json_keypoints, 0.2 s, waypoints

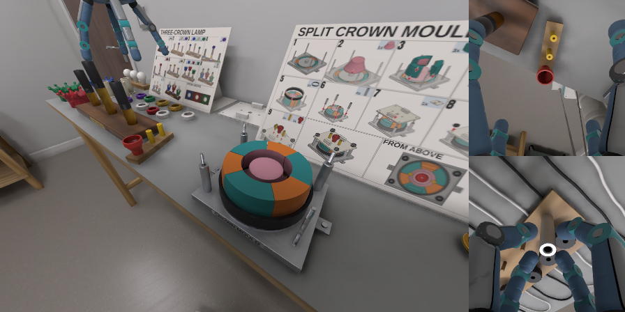R 72 -843 74, -1 0 -100, -91 41 1, 28, tips 0 -21 123, 21 0 123, 0 21 123, -21 0 123. L 504 313 219, 0 -1 -100, 74 -67 0, 126, tips 0 73 123, 73 0 123, 0 -72 124, -73 0 123. Base. Head 11 38. Camera 161 17 250, 77 16 -62, 20 -98 0
{"right": {"points": [72.4, -843.8, 194.1, 93.4, -853.2, 73.9, 49.7, -833.4, 74.2], "thumb": [0.0, -20.7, 122.8], "index": [20.9, 0.0, 122.8], "middle": [0.0, 20.6, 122.9], "ring": [-21.1, 0.0, 122.7]}, "left": {"points": [504.2, 313.7, 338.8, 558.1, 264.0, 218.9, 449.5, 361.8, 218.6], "thumb": [0.0, 73.0, 123.4], "index": [72.7, 0.0, 123.0], "middle": [0.0, -72.0, 123.5], "ring": [-72.9, 0.0, 123.1]}, "base": [0.0, 0.0, 0.000], "head": [0.200, 0.667]}

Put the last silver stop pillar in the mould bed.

{"right": {"points": [72.7, -843.7, 192.1, 93.7, -853.2, 72.0, 50.2, -833.5, 72.3], "thumb": [0.0, -20.3, 122.0], "index": [21.0, 0.0, 122.8], "middle": [0.0, 20.4, 122.8], "ring": [-21.2, 0.0, 122.7]}, "left": {"points": [504.1, 314.0, 338.8, 558.0, 264.2, 218.9, 449.4, 362.0, 218.6], "thumb": [0.0, 72.9, 123.5], "index": [72.1, 0.0, 123.3], "middle": [0.0, -72.9, 123.2], "ring": [-72.8, 0.0, 123.3]}, "base": [0.2, 0.0, 0.000]}
